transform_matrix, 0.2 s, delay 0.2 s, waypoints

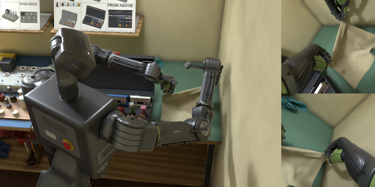R 661 -212 948, 3 1 -100, 93 37 3, 0, tips 15 45 122, 22 56 125, 5 55 124, -12 52 122, -28 54 109. L 555 -66 905, 3 0 -100, -100 2 -3, 0, tips 16 -46 121, 22 -58 125, 4 -55 123, -13 -53 121, -28 -55 110. Base. Camera -544 -718 1953, 62 46 -63, 57 -82 -4
right matrix: -0.371 0.928 0.029 0.661 0.929 0.371 0.013 -0.212 0.001 0.032 -0.999 0.948; gripper: 0.000; thumb: 0.015 0.045 0.122; index: 0.022 0.056 0.125; middle: 0.005 0.055 0.124; ring: -0.012 0.052 0.122; little: -0.028 0.054 0.109
left matrix: -0.023 -0.999 0.030 0.555 -1.000 0.023 -0.004 -0.066 0.003 -0.030 -1.000 0.905; gripper: 0.000; thumb: 0.016 -0.046 0.121; index: 0.022 -0.058 0.125; middle: 0.004 -0.055 0.123; ring: -0.013 -0.053 0.121; little: -0.028 -0.055 0.110
base: 0.000 0.000 0.000

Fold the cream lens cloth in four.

right matrix: -0.378 0.925 0.032 0.665 0.926 0.377 0.012 -0.211 -0.001 0.034 -0.999 0.953; thumb: 0.017 0.058 0.116; index: 0.021 0.047 0.121; middle: 0.005 0.052 0.123; ring: -0.012 0.053 0.122
left matrix: -0.021 -1.000 0.014 0.555 -1.000 0.021 -0.003 -0.065 0.003 -0.014 -1.000 0.904; thumb: 0.017 -0.057 0.116; index: 0.021 -0.047 0.121; middle: 0.004 -0.053 0.123; ring: -0.013 -0.053 0.122; little: -0.028 -0.056 0.110
base: 0.000 -0.001 0.000
